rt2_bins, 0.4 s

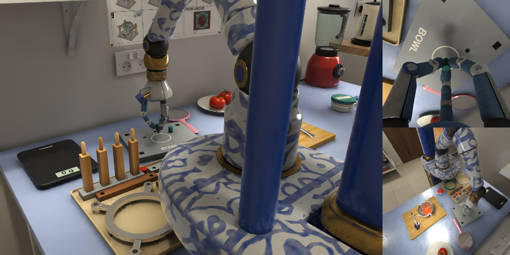R 532 -100 72, -1 1 -100, 99 -13 -1, 10, tips 0 -13 146, 11 6 146, -12 7 147. Base. Camera -299 485 526, 69 -60 -42, -65 -76 1

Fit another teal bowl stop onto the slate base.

0 166 111 117 128 128 128 255 128 128 128 128 128 128 128 128 128 128 128 128
